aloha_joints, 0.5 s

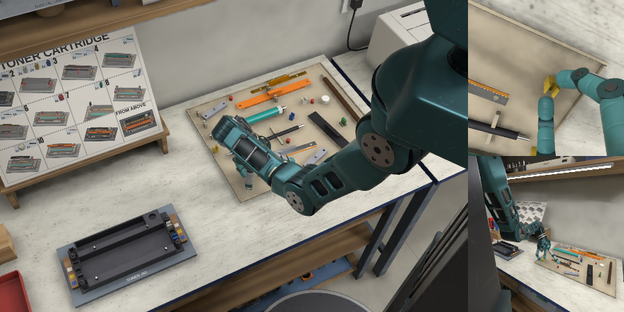R joints 16 16 72 -38 -102 -72, 412 -162 33, -1 0 -100, 60 80 0, 94, tips 0 -122 127, 18 11 152, -19 11 152. Torso joints 771. Base. Camera 36 581 1252, 30 -51 -80, -85 -53 3
[0.275, 0.287, 1.250, -0.661, -1.787, -1.263, 0.63, 0.000, -0.122, 0.127, 0.018, 0.011, 0.152, -0.019, 0.011, 0.152, 0.771, 0.000, 0.000, 0.000]

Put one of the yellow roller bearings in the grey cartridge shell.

[0.275, 0.287, 1.247, -0.661, -1.784, -1.261, 0.56, 0.000, -0.123, 0.127, 0.012, 0.007, 0.152, -0.012, 0.007, 0.152, 0.771, 0.000, 0.000, 0.000]
